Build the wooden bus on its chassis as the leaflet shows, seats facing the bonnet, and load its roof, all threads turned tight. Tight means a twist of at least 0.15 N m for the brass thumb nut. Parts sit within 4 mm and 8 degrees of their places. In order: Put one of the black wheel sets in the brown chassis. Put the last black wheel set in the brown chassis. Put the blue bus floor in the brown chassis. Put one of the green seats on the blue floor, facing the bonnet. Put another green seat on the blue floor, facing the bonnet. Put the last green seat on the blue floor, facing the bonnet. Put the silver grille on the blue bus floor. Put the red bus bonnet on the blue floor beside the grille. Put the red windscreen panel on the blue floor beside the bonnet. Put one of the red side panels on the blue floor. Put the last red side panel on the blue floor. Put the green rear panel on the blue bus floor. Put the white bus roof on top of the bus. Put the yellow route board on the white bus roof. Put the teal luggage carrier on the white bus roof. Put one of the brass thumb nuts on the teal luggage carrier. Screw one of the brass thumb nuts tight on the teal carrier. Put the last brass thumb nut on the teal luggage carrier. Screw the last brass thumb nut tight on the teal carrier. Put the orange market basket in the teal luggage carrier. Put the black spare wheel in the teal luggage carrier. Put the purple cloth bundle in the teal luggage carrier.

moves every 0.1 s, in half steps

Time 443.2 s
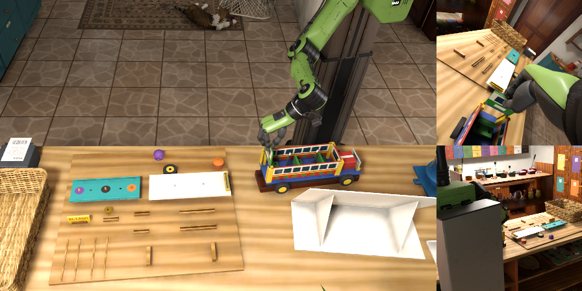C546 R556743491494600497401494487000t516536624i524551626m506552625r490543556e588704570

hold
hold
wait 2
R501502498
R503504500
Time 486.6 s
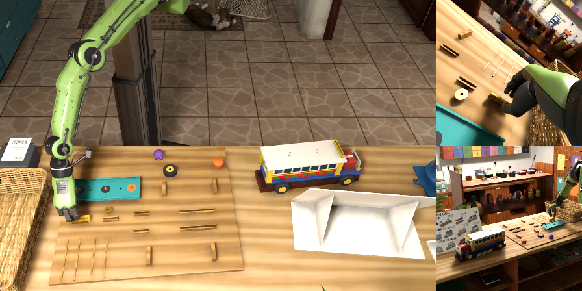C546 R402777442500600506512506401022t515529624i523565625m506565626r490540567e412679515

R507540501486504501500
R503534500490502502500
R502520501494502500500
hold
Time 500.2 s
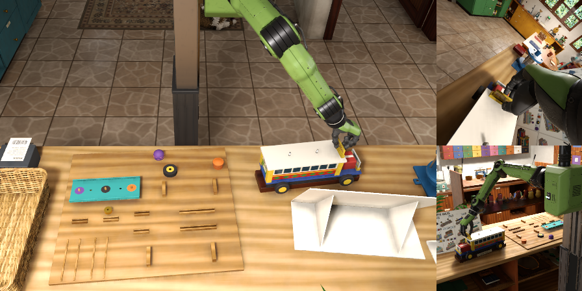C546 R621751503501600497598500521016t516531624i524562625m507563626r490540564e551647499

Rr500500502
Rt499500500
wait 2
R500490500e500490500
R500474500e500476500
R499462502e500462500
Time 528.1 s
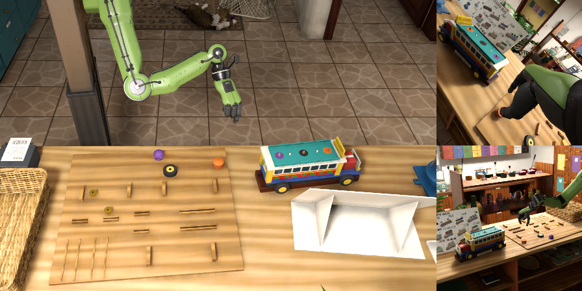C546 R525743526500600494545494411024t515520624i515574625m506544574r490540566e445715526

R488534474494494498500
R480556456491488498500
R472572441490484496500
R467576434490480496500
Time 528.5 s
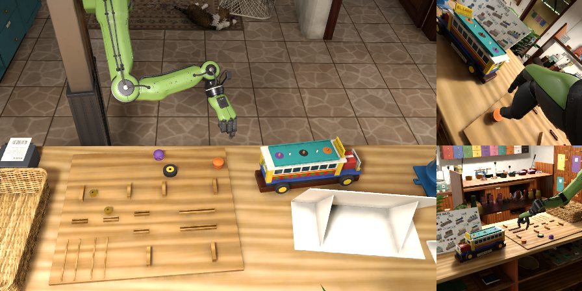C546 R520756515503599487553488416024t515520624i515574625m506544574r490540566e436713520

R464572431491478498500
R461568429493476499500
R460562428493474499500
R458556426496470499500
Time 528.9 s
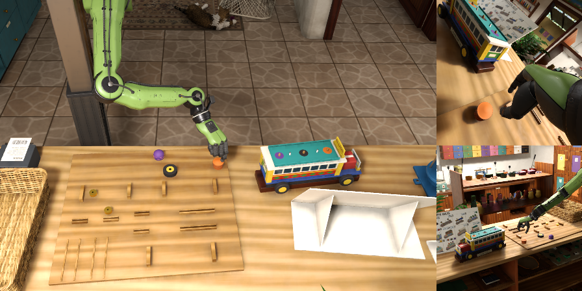C546 R514768501505598483566484426024t515520624i515574625m506544574r490540566e425704511

R460550428498470499500
R460542430503470500500
R460534433504470501500
R459526435504470501500
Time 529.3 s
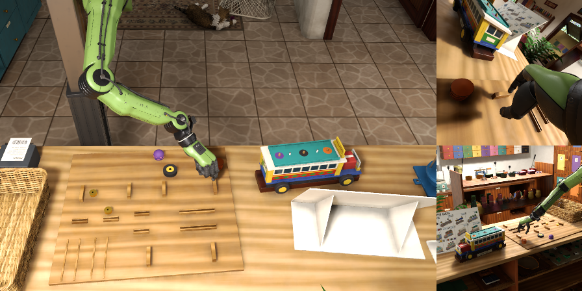C546 R504779484509599486582484445024t515520624i515574625m506544574r490540566e419693503

R456518438506470502500
R451510441509468505500
R445506441510470504500
R437506445510470506500
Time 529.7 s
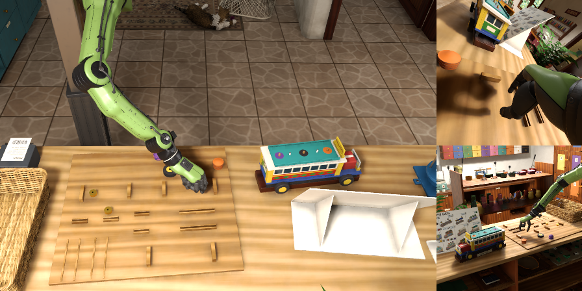C546 R495781473509599493592489461024t515520624i515574625m506544574r490540566e419683498

R429504448510472506500
R419502453510472506500
R409500455509474505500
R402496460509474505500
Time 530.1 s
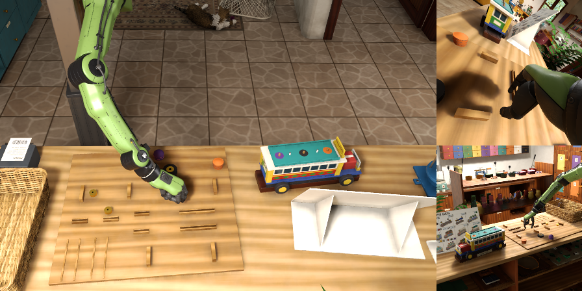C546 R478782462505600501598496480024t515520624i515574625m506544574r490540566e417680497

R400490465507476504500
R399482470507478504500
R401476474507480504500
R399474478506482502500
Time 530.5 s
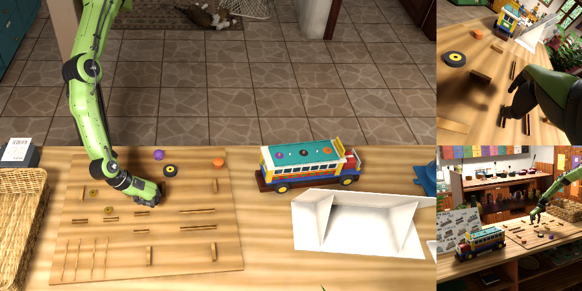C546 R454778455501600507600499498024t515520624i515574625m506544574r490540566e412680497

R398474485506484500500
R397474490506486500500
R398474495504488498500
R408476499503490500500
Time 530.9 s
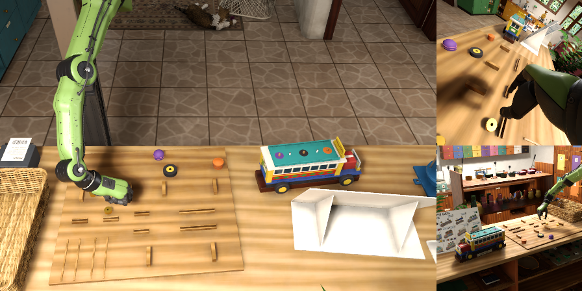C546 R433772452501599510600498508024t515520624i515574625m506544574r490540566e407683499

R421484502
R451500502499498502500
R476516503496502502500
R496514502
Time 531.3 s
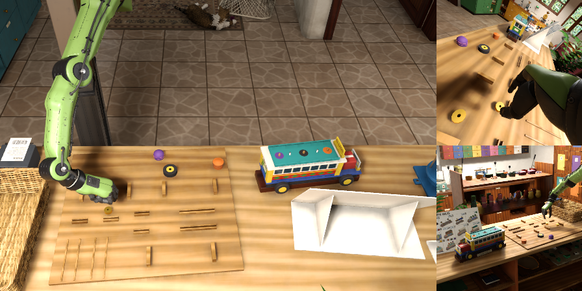C546 R423773453501600509600499509024t515520624i515574625m506544574r490540566e404685501

hold
R500502500
hold
hold
R500508500e500510500
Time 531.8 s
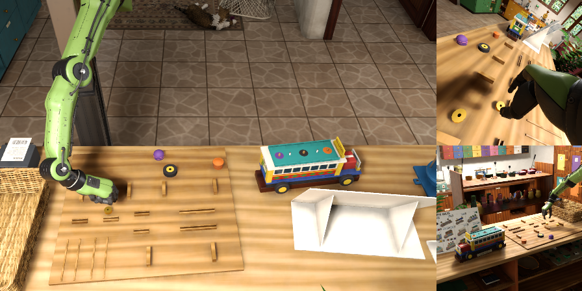C546 R423773453500600509600499509024t515520624i515574625m506544574r490540566e403685501

R500520500e500522500
R500526500e500526500
R501516498498500499500
hold
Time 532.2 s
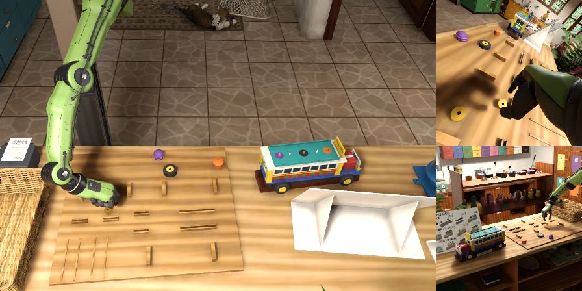C546 R423777452501600509600499509024t515520624i515574625m506544574r490540566e403689501

hold
hold
R499500502
hold
R500514500496502502500
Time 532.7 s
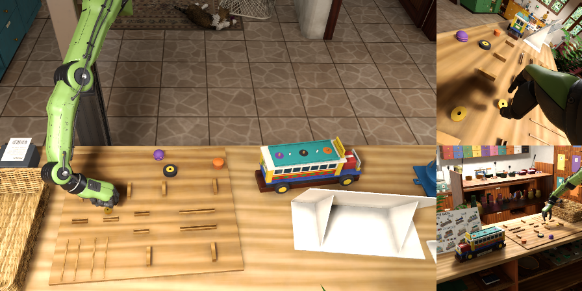C546 R423777453501600508600498509024t515520624i515574625m506544574r490540566e403689501

R500532500492506503500
R502540501490508502500
R500538500489508501500
R500528500
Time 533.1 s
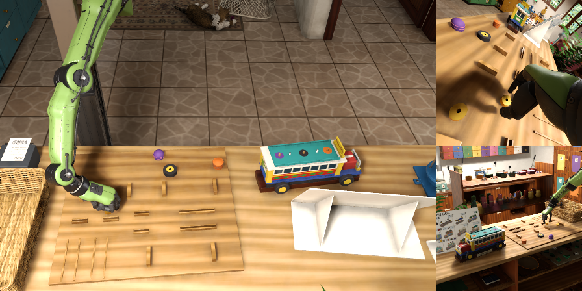C546 R423784452500600503600500505024t515520624i515574625m506544574r490540566e402692503

R500514500497502500500
hold
Rt500501500
Rt500505500i500495500
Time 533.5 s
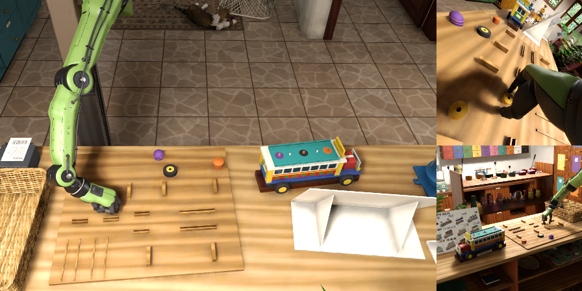C546 R423787452500600500600500503024t515520624i515574625m506544574r490540566e402693503

R500498503
Rt500505500
Rt500504500i500495500
Rt500504500i500495500
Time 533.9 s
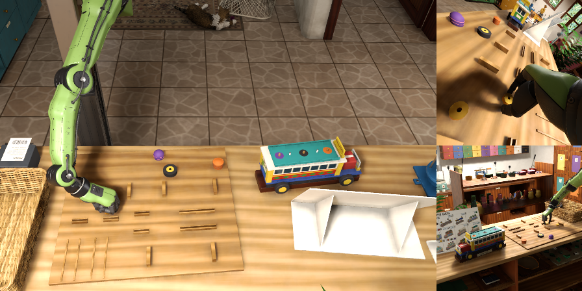C546 R423787452500600501600500503015t516526624i515568625m506544574r490540566e402693503

Rt500504500i500495500
Rt499504500i500495500
Rt500504500i500499500
Rt500503499i500496499
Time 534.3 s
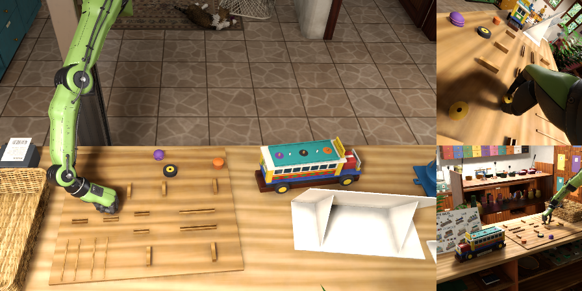C546 R423786452500600501600500503011t515529625i515566626m506544574r490540566e402693503

Rt501507498i501492498m500500498r500500498
Rt501511496i502488496m500500497r500500497
Rt501511497r500500497
Rt501512497i501488497m500500497r500500497
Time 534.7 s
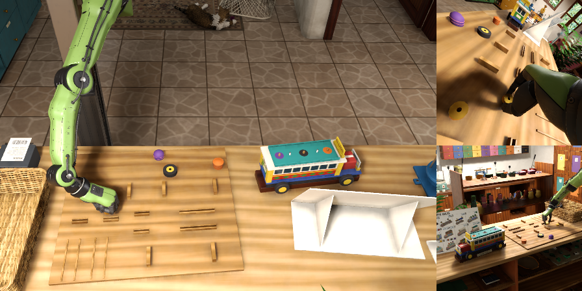C546 R423787452500600501600500503010t515529624i516564625m506544571r490540563e402693503

Rm500500497r500500497
Rm500500497r500500497
Rm500500497r500500497
hold
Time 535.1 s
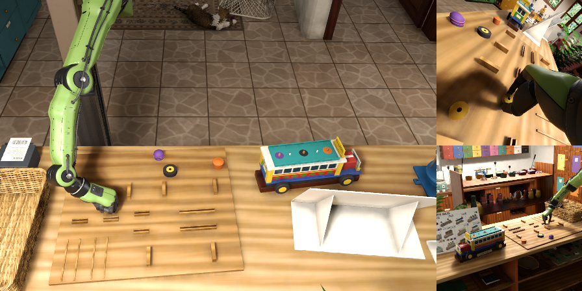C546 R423787452500600501600500503010t515530624i515564626m506544567r490540559e402693503

R500494500m500500497r500501497e499492502
R500480500e499478502
R500462500m500500497e500464500
R500454503m500501498r500501499e500456500
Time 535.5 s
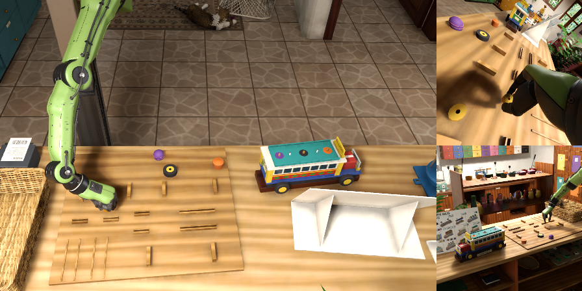C546 R423782452500600500600500503010t515530624i515564626m506544565r490541557e402689503

R500458503e500456500
R500472503e499470502
Rm500500499r500501499
hold
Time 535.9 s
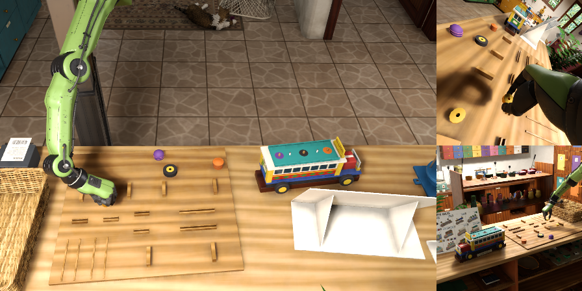C546 R423776452500600500600500503010t515530624i515564626m506545563r490543556e402683503

hold
hold
hold
R508486499503498500500
R523478499506498500500
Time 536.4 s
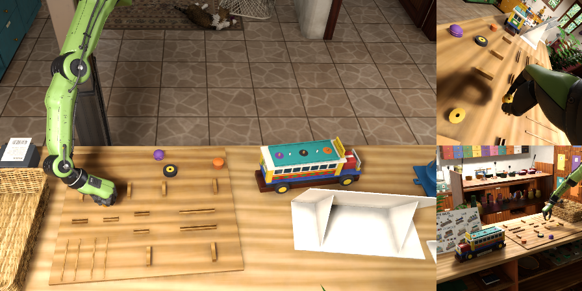C546 R424776452500600501600500504010t515530624i515564626m506545562r490543556e402683503

R551492500506506500500
R578512505504512501500
R600524510500518500500
R606528513497522500500
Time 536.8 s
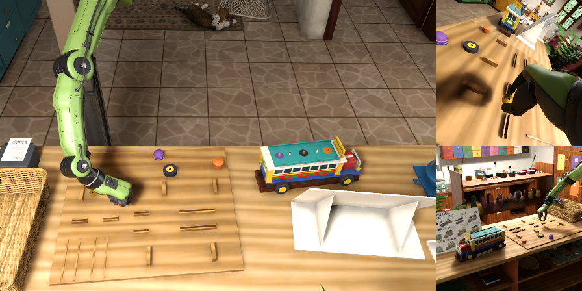C546 R439777453500600504600501496010t515530624i515564626m506545562r490543556e406680501

R610524517496524499500
R609518521496526499500
R609510524494528498500
R608504528493528496500
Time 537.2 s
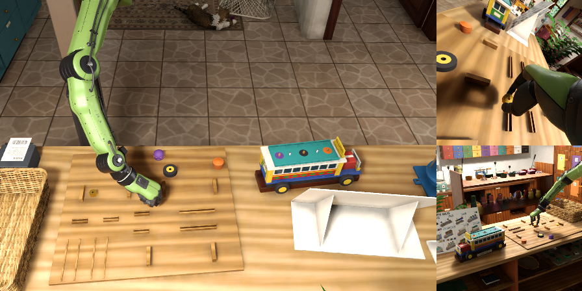C546 R462781458501600502597500477010t515530624i515564626m506545562r490543556e411678499

R609500534492530493500
R603498540492534491500
R598496543491536489500
R594494545491536489500
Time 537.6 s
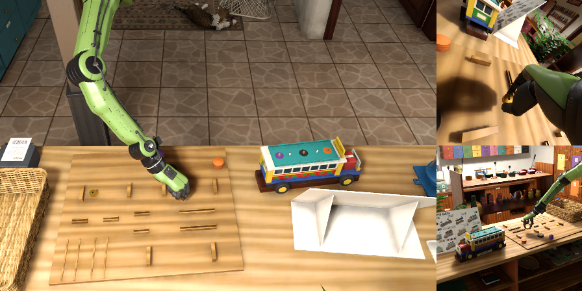C546 R484781466506600496589493455010t515530624i515564626m506545562r490543556e415680499

R591492545491538489500
R589486547489540491500
R587478550492540493500
R585470548494540495500
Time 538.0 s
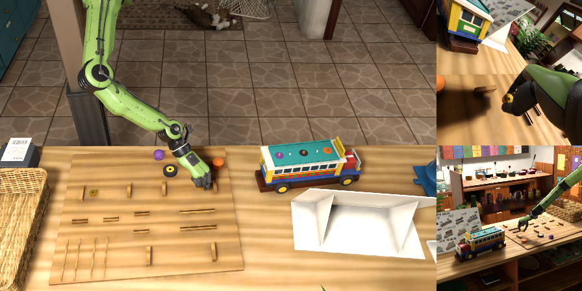C546 R503778476510599487572484433010t515530624i515564626m506545562r490543556e420691505

R584460547496542499500
R583448548499542502500
R578438550503540503500
R574432549506538502500
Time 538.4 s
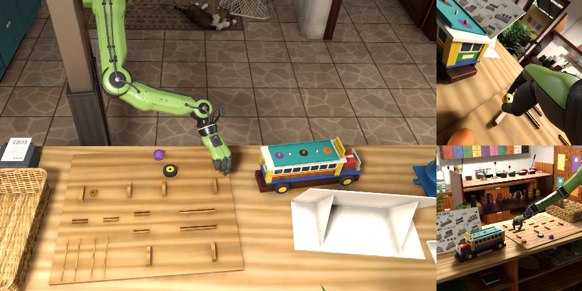C546 R518769485507598484551482416010t515530624i515564626m506545562r490543556e433702515

R571424546509536502500
R565420544510534504500
R561416543513530503500
R555416540514526502500
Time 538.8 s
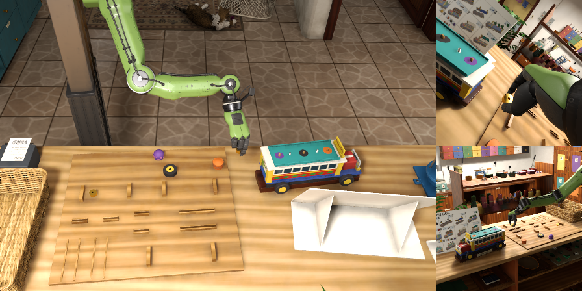C546 R534751497501600491526491404010t515530624i515564626m506545562r490543556e452705524

R540428533511520502500
R527448524509514502500
R514472512507508501500
hold
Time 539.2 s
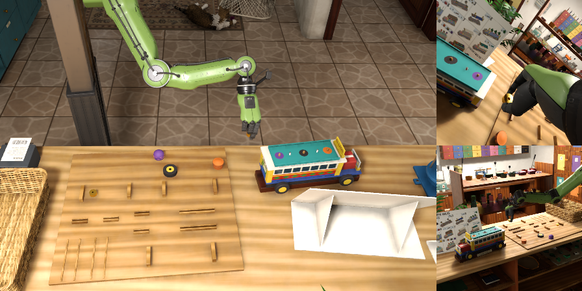C546 R541740503499600498515499401010t515530624i515564626m506545562r490543556e463702528

R498498499500500500500
hold
B501500500
B508500497
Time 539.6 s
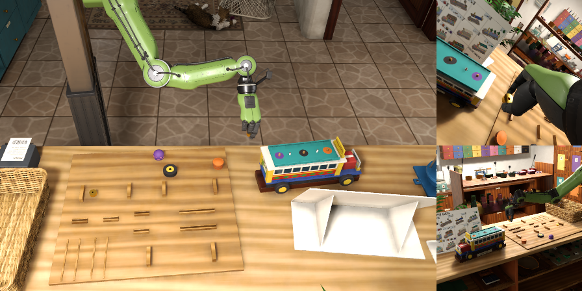C546 R541740502499600498515499401010t515530624i515564626m506545562r490543556e463702528

B521500493
B536500488
B548499485
B556499482
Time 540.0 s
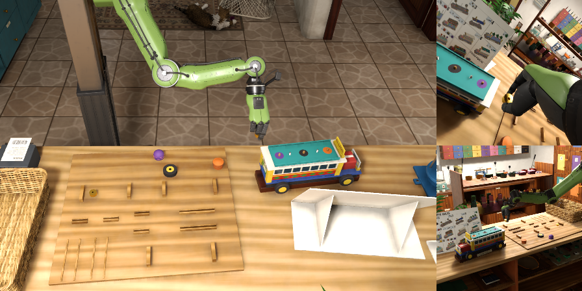C546 R550739500499600498512498401010t515530624i515564626m506545562r490543556e474702529

B560499481
B560499481
R497498500 B555499482
B547499485
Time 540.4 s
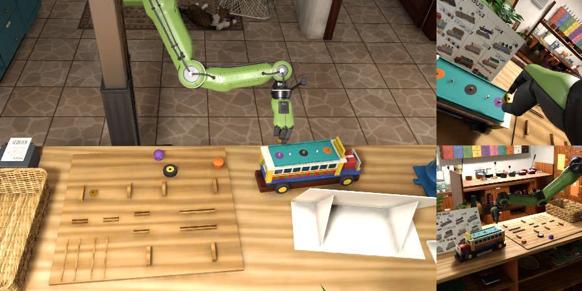C546 R569740496499600498506498400010t515530624i515564626m506545562r490543556e493702529

B535500490
B520500495
hold
hold
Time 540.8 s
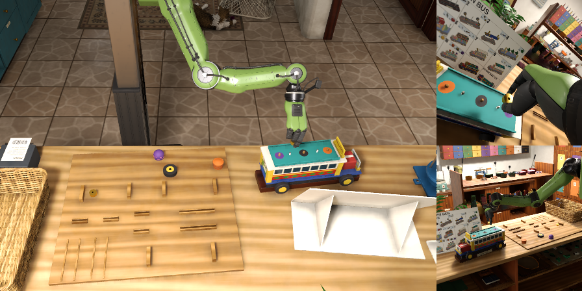C546 R577740495499600498504499400010t515530624i515564626m506545562r490543556e501702529

hold
hold
hold
R510538498509510502500
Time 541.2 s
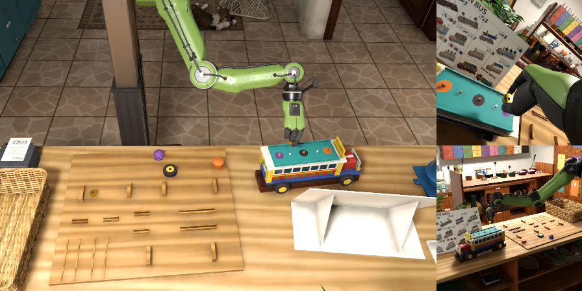C546 R576740495499600498504498400010t515530624i515564626m506545562r490543556e501702529

R510564498516520503500
R504550501513516503500
R502516501
hold
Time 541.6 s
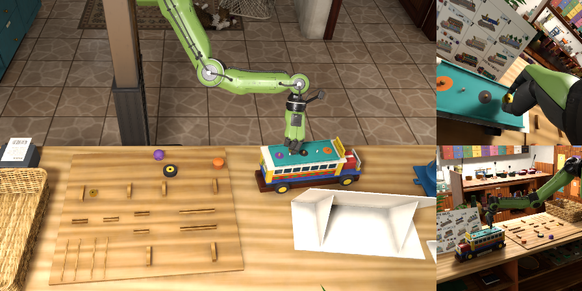C546 R577749495497600507495506400010t515530624i515564626m506545562r490543556e506702532

hold
hold
hold
hold
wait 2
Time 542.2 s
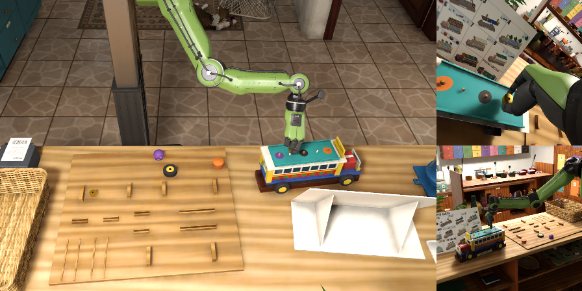C546 R577749495497600506495506400010t515530624i515564626m506545562r490543556e506702532

R494500500498504499500
R493500499497506497500
R494500500
hold
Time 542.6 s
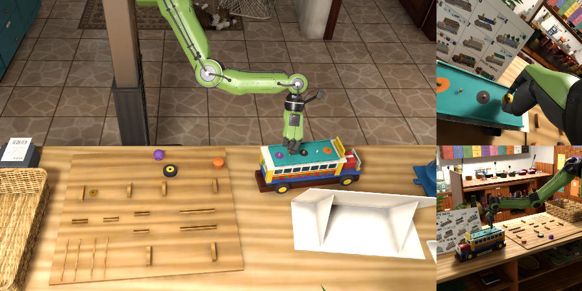C546 R576749494498600506492505400010t515530624i515564626m506545562r490543556e505702532

hold
Rt502511497
hold
R502500501498498499500
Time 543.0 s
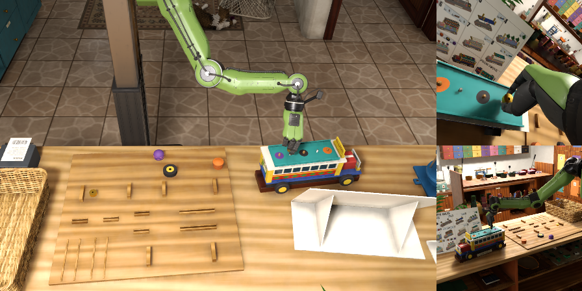C546 R576749495499600505493505400010t516530624i515564626m506545562r490543556e505702532

R503500503498496499500
R502500501498496499500
hold
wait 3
R500502500
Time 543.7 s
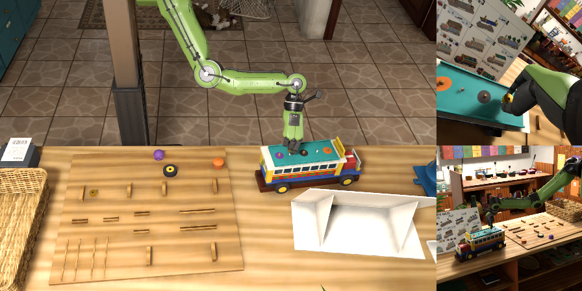C546 R576749495499600505495505400010t516530624i515564626m506545562r490543556e504703532

R500504500
R502506501e502508501
R500506503e500510500
R500506500e500510500
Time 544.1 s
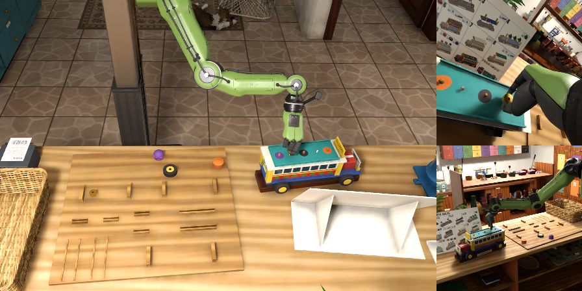C546 R576750495499600505495505400010t516530624i515564626m506545562r490543556e504704532

R500506500e500506500
R499508502e500508500
R499508502e500506500
R502506501e502504501
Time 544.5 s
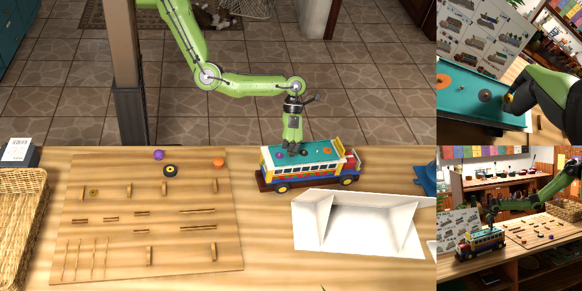C546 R576752495499600505495505400010t516530624i515564626m506545562r490543556e504705532

R502502501
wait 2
Rt501512497i502488497
Rt500502499i500498499m500500502r500500501
Rt500495500i500505500r500499502
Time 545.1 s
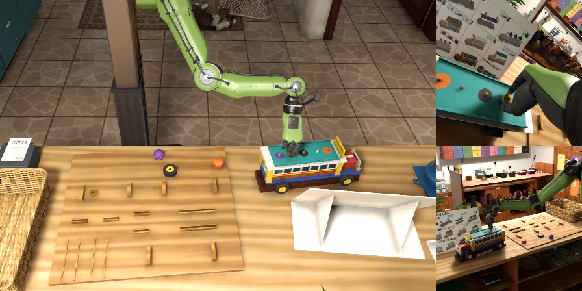C546 R576752495499600504495504400010t515529624i515564626m506545563r490543556e504706532

Rt497496500i503504500m500500503r500499503
Rt492498500i509502500
Rt487503500i513497500m500500502r500500502
Rt486507500i513494500m500500502
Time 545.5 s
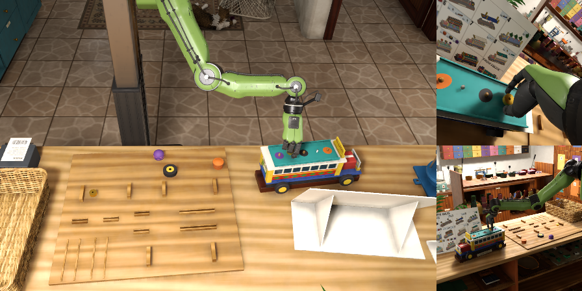C546 R576752495499600505495505400016t510526624i521568626m506545565r490542558e504706532

Rt492508500i507493500r500500502
Rt501510500i500490499m500500502
Rt508512499i494488497
Rt510512498i493487496
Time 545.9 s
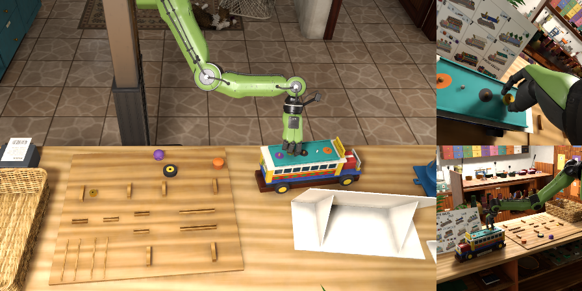C546 R576752495499600505495505400002t501535625i529558625m506545568r490542561e504706532

Rt511508499i495492497
Ri495492497
Rt512508498i495492497r500500501
Rt512509498i494492497
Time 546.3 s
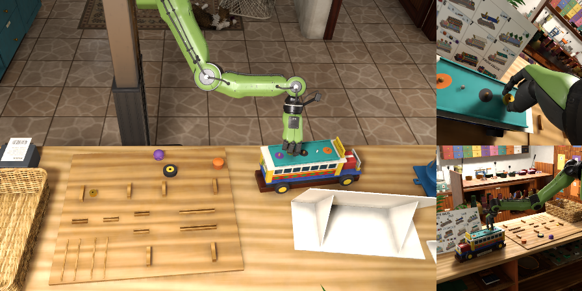C546 R576752495499600505495505400004t504533625i526559626m506545568r490542561e504706532

Rt512510497i494491496
Rt512511496i494491496m500500501
Ri495490496
Rt509513496i496489496
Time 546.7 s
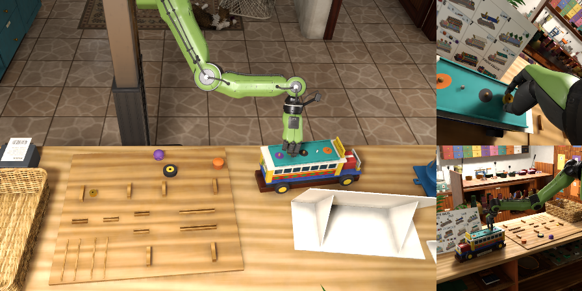C546 R576752495499600505495505400009t511530625i520563626m506545569r490542561e504706532

hold
Rt501499500i497502500
Rt500496499i499505500
Rt498496499i500505500
